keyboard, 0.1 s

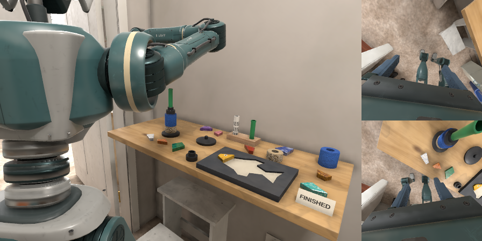R -162 127 873, 0 100 0, 100 0 3, 61. L -504 184 829, 0 100 0, 100 0 -5, 110. Base. Camera 357, 0 28 96, 100 -1 0

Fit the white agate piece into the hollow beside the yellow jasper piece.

R> d3 f18 w2 q1 x18
